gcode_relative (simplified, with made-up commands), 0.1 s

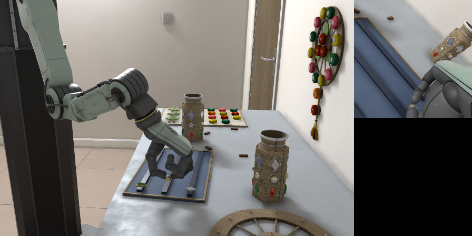R 599 197 37, -4 -13 -99, 44 89 -13, 2, tips 22 40 129, 24 69 131, 8 53 76, -14 51 68. Camera 1261 -188 431, -82 50 -29, 52 85 1

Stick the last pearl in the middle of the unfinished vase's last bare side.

G91 G1 X3.8 Y13.3 Z3.1 A-2.3 B-2.6 C1.3 S0.0
